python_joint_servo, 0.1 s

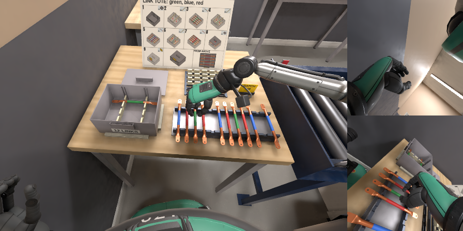R joints 64 66 -73 113 96 -53 -38, 418 -153 54, 0 0 -100, 23 97 0, 5, tips 15 33 124, 16 61 126, 7 44 74, -10 41 66, -21 39 59. L joints -56 17 -3 124 24 82 65, 205 245 193, 65 -45 61, -16 -87 -46, 21, tips 15 -29 124, 21 -64 126, 4 -65 125, -12 -65 122, -28 -67 110. Torso joints 280. Base. Head -10 49. Camera 114 -13 482, 58 -11 -81, -17 -99 1
right.servo_j([1.123, 1.146, -1.280, 1.980, 1.676, -0.933, -0.666])
right.gripper.move(0.005)
right.move_thumb(0.015, 0.033, 0.124)
right.move_index(0.016, 0.061, 0.126)
right.move_middle(0.007, 0.044, 0.074)
right.move_ring(-0.010, 0.041, 0.066)
right.move_little(-0.021, 0.039, 0.059)
left.servo_j([-0.982, 0.296, -0.051, 2.168, 0.420, 1.438, 1.133])
left.gripper.move(0.021)
left.move_thumb(0.015, -0.029, 0.124)
left.move_index(0.021, -0.064, 0.126)
left.move_middle(0.004, -0.065, 0.125)
left.move_ring(-0.012, -0.065, 0.122)
left.move_little(-0.028, -0.067, 0.110)
torso.move(0.280)
base.move(0.000, 0.000, 0.000)
head.move(-0.168, 0.850)

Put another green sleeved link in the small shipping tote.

right.servo_j([1.100, 1.142, -1.289, 1.969, 1.664, -0.911, -0.681])
right.move_thumb(0.014, 0.033, 0.124)
right.move_index(0.015, 0.061, 0.126)
right.move_ring(-0.010, 0.041, 0.065)
